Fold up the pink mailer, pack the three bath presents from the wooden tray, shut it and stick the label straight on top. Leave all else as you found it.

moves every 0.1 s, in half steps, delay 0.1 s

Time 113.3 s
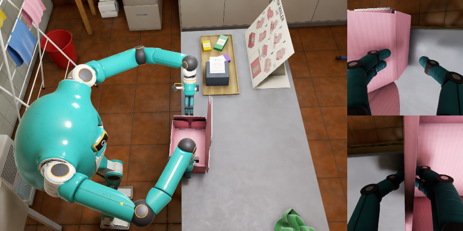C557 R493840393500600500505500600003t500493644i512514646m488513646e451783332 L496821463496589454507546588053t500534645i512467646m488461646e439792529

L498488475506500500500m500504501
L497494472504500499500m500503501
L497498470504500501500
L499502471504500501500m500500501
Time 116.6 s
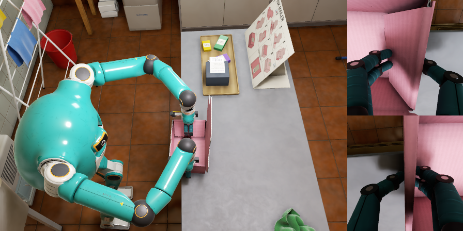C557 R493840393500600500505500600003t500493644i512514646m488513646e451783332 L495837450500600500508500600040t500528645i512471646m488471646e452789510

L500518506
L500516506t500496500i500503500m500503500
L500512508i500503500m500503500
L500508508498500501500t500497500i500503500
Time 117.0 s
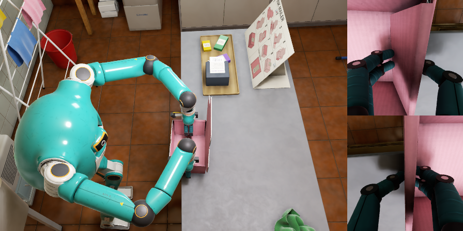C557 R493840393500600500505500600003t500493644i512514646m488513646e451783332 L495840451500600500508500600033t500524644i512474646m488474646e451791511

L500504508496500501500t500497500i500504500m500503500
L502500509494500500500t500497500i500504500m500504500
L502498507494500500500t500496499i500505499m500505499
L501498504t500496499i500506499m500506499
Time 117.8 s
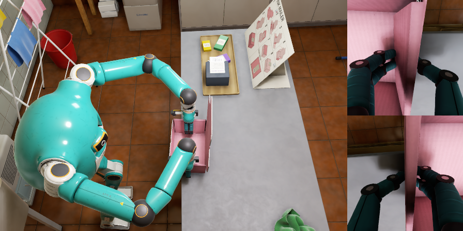C557 R493840393500600500505500600003t500494644i512515646m488514646e451783332 L495841452499600495508505600024t500519644i512477647m488478646e450791513

Lt500491497i500510497
Lt500490497i500510497m500509498
Lt500489496i500511497m500510497
L499498504498500500500t500488496m500511497
L500498508494500499500t500487495i500512496m500512496
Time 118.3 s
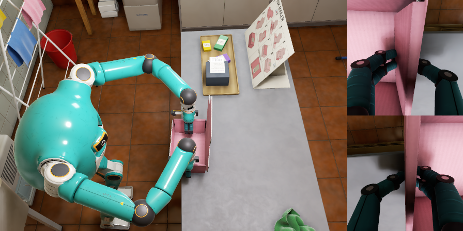C557 R493840393500600500505500600003t500494644i512515646m488514646e451783332 L495840452499600495508505600022t500518644i512478647m488479646e449791514

L501498511494500500500
L501498511t500487495i500514496m500514496
Li500515495
L499500504500500500500t500487495i500516495m500515495
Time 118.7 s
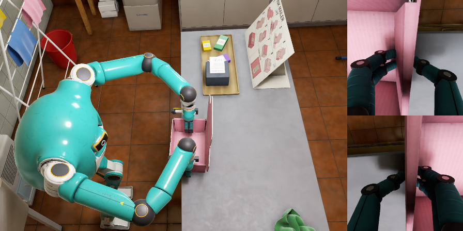C557 R493840394500600500505500600003t500494644i512515646m488514646e451783332 L495840454499600491508509599020t500516644i512479647m488479646e448792516

Lt500487494i500516494m500516494
Lt500485493i500517494m500516494
hold
Lt500485493i500515495m500515495
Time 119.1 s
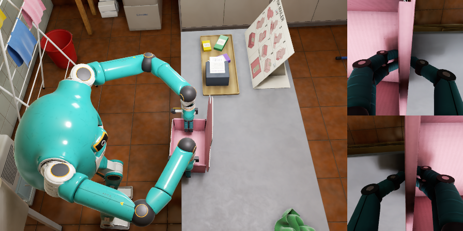C557 R493840393500600500505500600003t500494644i512515646m488514646e451783332 L495840454499600491508509599012t500513643i512483645m488484645e448792516

Lt500485493i500515495m500514495
Lt500484493m500514495
L500498500498500500500i500513495
L500498500494500500500t500485494i500512496m500511496
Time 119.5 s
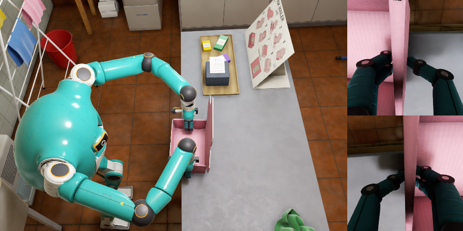C557 R493840393500600500505500600003t500494644i512515646m488514646e451783332 L495840454499600491508509599004t500509642i512488644m488488644e448792516

L501498502492500500500
L501498502490500500500t500485493m500512495
L500496502492500500500i500514494m500514494
L500498502496500501500
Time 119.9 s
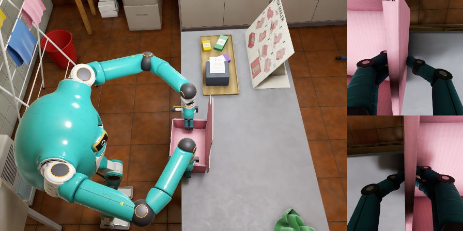C557 R493840393500600500505500600003t500494644i512515646m488514646e451783332 L495840455499599485508515599004t500509642i512488645m488488645e447793519

hold
hold
R506486500 L503488497506500500500
R513474499500498500500m500483492 L507476496515500499500
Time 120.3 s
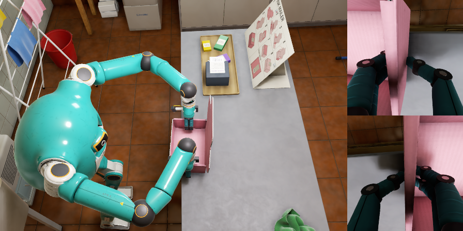C557 R494839393500600500505500600003t500494644i512515646m488514646e451783332 L495839455499599486508514599004t500509642i512488645m488488645e447792518

R529476493 L519476488515498499500
R541488485500496500500 L531486483511496499500
R547492485500494500500 L538490481509496498500
R549490485500494498500 L540490481508496500500
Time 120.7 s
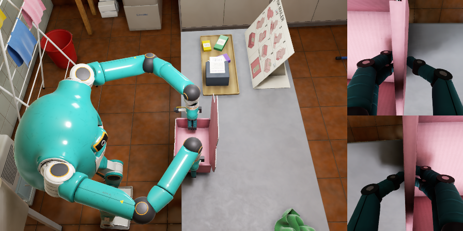C557 R501835391500600501503499600003t500494644i512515646m488514646e452781335 L501835452500600495506505600004t500509643i512488645m488489645e452788510

R549490485500494498500 L538488481508496500500
R545492486 L535490482507496498500
R527494492500498500500 L521494489504496499500
R509496498 L507498496t500484492i500514494m500513495
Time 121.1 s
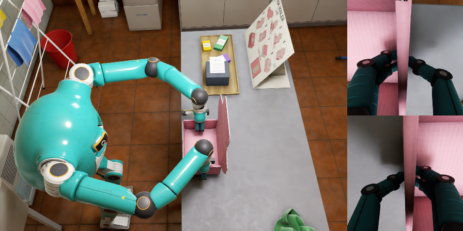C557 R510833387500600501500499600003t500494644i512515646m488514646e454779339 L508834449499600500502500600004t500509643i512488645m488489645e456785501

hold
hold
hold
B500502499
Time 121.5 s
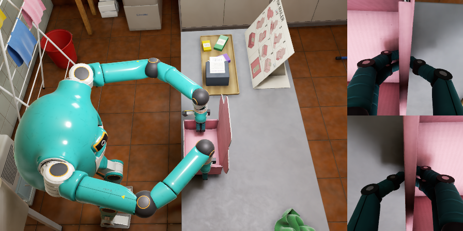C557 R510833387500600501500499600003t500494644i512515646m488514646e454779339 L508833449500600500502500600004t500510643i512489645m488489645e456785501

B501506497
R500500502 B502510495
B503514493
B504518491
